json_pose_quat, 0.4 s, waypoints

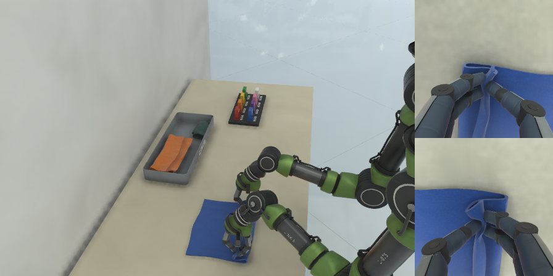R 561 -186 38, 0 0 -100, -95 -31 0, 1, tips 0 -12 146, 12 7 147, -12 5 147. L 522 25 38, 0 0 -100, 97 23 0, 0, tips 0 11 145, 12 -5 147, -12 -5 147. Base. Camera 219 858 1080, 36 -75 -55, -91 -41 -4
{"right": {"position": [0.561, -0.186, 0.038], "rotation": [0.001, -0.809, 0.588, 0.000], "gripper": 0.001, "thumb": [0.000, -0.012, 0.146], "index": [0.012, 0.007, 0.147], "middle": [-0.012, 0.005, 0.147]}, "left": {"position": [0.522, 0.025, 0.038], "rotation": [0.000, 0.622, 0.783, 0.000], "gripper": 0.000, "thumb": [0.000, 0.011, 0.145], "index": [0.012, -0.005, 0.147], "middle": [-0.012, -0.005, 0.147]}, "base": [0.000, 0.000, 0.000]}

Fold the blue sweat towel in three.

{"right": {"position": [0.562, -0.186, 0.036], "rotation": [0.001, -0.809, 0.587, -0.001], "gripper": 0.000, "thumb": [0.000, -0.001, 0.141], "index": [0.012, -0.001, 0.143], "middle": [-0.012, -0.002, 0.143]}, "left": {"position": [0.522, 0.026, 0.035], "rotation": [0.001, 0.621, 0.784, 0.000], "thumb": [0.000, 0.001, 0.140], "index": [0.012, 0.001, 0.143], "middle": [-0.012, 0.001, 0.143]}}
